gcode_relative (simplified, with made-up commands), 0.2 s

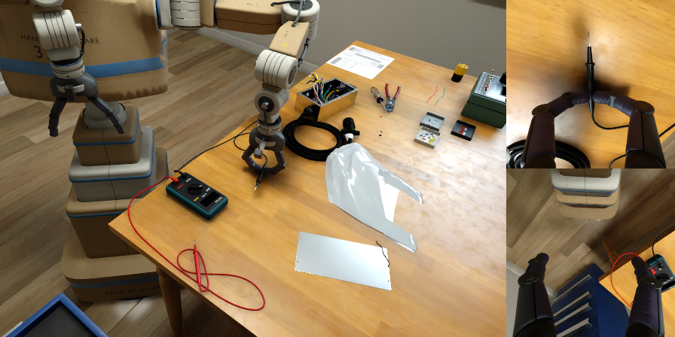R 283 29 142, 0 0 -100, 0 100 0, 126, tips 0 -74 146, 0 74 147. L 321 459 3, 0 0 -100, -44 -90 0, 3, tips 0 11 129, 0 -8 130. Camera 993 266 647, -72 18 -67, 17 98 7

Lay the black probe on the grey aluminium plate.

T2 G91 G1 X8.1 Y3.6 Z26.2 A0.2 B-0.9 C2.0 S0.0
